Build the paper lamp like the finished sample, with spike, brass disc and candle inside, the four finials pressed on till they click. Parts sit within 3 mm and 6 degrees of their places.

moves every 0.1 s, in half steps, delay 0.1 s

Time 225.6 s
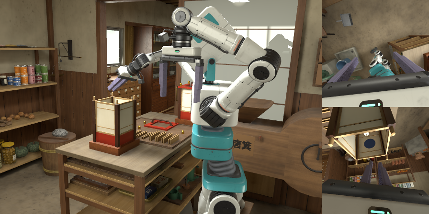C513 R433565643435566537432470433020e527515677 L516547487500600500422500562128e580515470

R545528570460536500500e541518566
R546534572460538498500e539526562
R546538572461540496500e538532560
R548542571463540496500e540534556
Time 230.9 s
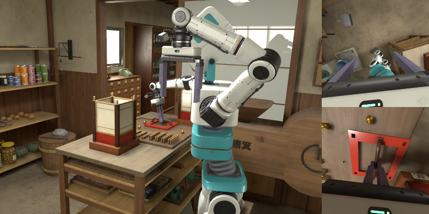C513 R506639751522597488548500588011e550562715 L516547487500600500422500562128e580515470

R500418500
R498402496500502500500
R495394492
R490394483500506500500e493460493
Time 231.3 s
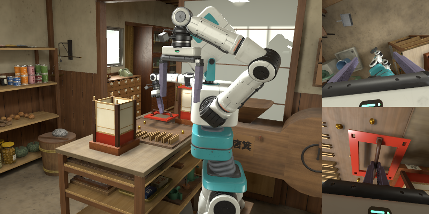C513 R505619751522597488549500587011e551556715 L516547487500600500422500562128e580515470

R481398470502512500500e491460491
R471404455502518500500e489462489
R464414443502522502500e489464489
R459422434502526502500e490458485
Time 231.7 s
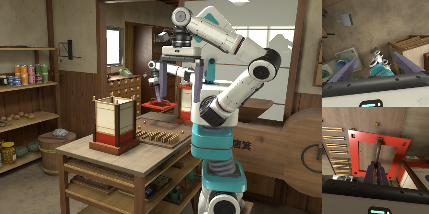C513 R499598742519597487560499580011e549548712 L516547487500600500422500562128e580514470

R454430428504530502500e492454481
R450438423504532504500e488458483
R447446419502534504500e486464481
R445450417500534502500
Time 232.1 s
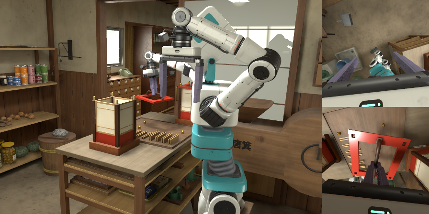C513 R489584725514598486577498564011e547539709 L516547487500600500422500562128e580514470

R445454415500536502500
R443456413500536502500
R443458413500536504500
R443460411500536504500e473470471
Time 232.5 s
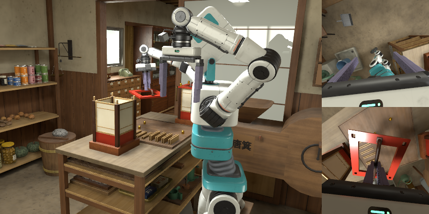C513 R476575706508598484591499541011e540533703 L516547487500600500422500562128e580514470

R443460411498538502500e470468465
R443460411498538502500e464470460
R443462411498536502500e463474458
R443462411498536502500e463474454
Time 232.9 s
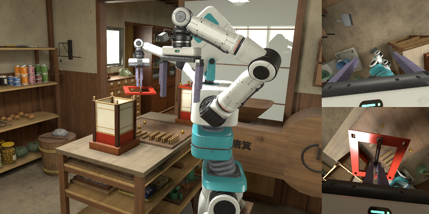C513 R464566687502598482599500514011e533526694 L516547487500600500422500562128e580514470

R443464411496538502500e460476448
R443466411496538502500e460480444
R443466411496538502500e458482440
R443470411496536500500e457484434
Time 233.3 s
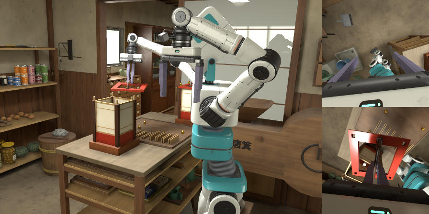C513 R451559667495598480599502485011e524522682 L516547487500600500422500562128e580515470

R440478410494536501500e457490430
R443490413494536501500
R448502421496534502500
R457520436496526502500
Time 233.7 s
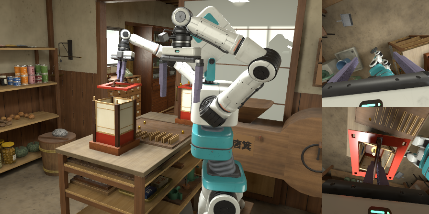C513 R439556648490597479591501459011e515521668 L516547487500600500422500562128e580514470

R472536459496518500500
R486542479496510500500
R495538492
R500524498
